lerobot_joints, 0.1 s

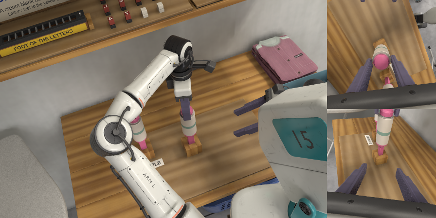R joints 52 12 -36 102 72 -83 160, 474 87 174, 11 79 -61, 99 -14 0, 76. L joints -44 143 54 83 -54 91 -54, 490 253 248, -1 0 -100, -100 -1 1, 48. Torso joints 310. Camera -182 209 1095, 62 11 -77, 0 -99 -14
{"right_j1.pos": 51.9, "right_j2.pos": 12.4, "right_j3.pos": -35.9, "right_j4.pos": 101.9, "right_j5.pos": 71.7, "right_j6.pos": -83.2, "right_j7.pos": 159.8, "right_grip.pos": 59, "left_j1.pos": -44.0, "left_j2.pos": 143.3, "left_j3.pos": 54.2, "left_j4.pos": 83.5, "left_j5.pos": -54.3, "left_j6.pos": 90.9, "left_j7.pos": -54.1, "left_grip.pos": 38, "t1.pos": 310.5}

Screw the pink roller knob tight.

{"right_j1.pos": 51.9, "right_j2.pos": 12.4, "right_j3.pos": -36.0, "right_j4.pos": 101.8, "right_j5.pos": 71.7, "right_j6.pos": -83.2, "right_j7.pos": 159.8, "right_grip.pos": 59, "left_j1.pos": -43.5, "left_j2.pos": 143.5, "left_j3.pos": 53.3, "left_j4.pos": 83.4, "left_j5.pos": -53.7, "left_j6.pos": 90.4, "left_j7.pos": -28.5, "left_grip.pos": 38, "t1.pos": 310.4}
